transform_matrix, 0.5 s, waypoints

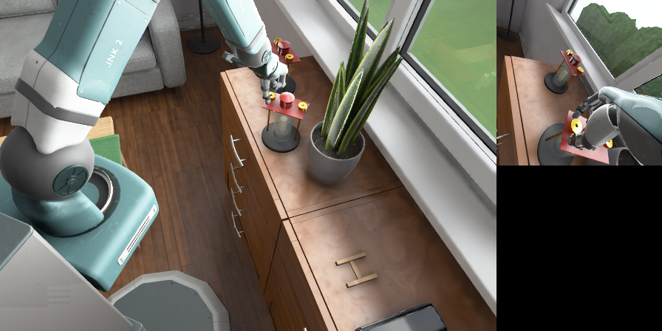R 619 -166 165, -2 0 -100, 95 -32 -2, 15, tips 8 25 125, 22 67 126, 7 43 70. Base. Camera -90 -353 810, 56 19 -80, 37 -93 3
matrix: 0.318 0.948 -0.021 0.619 0.948 -0.318 0.001 -0.166 -0.006 -0.020 -1.000 0.165; gripper: 0.015; thumb: 0.008 0.025 0.125; index: 0.022 0.067 0.126; middle: 0.007 0.043 0.070
base: 0.000 0.000 0.000

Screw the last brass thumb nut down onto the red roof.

matrix: 0.318 0.948 -0.021 0.620 0.948 -0.318 0.000 -0.167 -0.006 -0.020 -1.000 0.165; gripper: 0.000; thumb: 0.007 0.040 0.124; index: 0.025 0.052 0.124; middle: 0.007 0.043 0.069
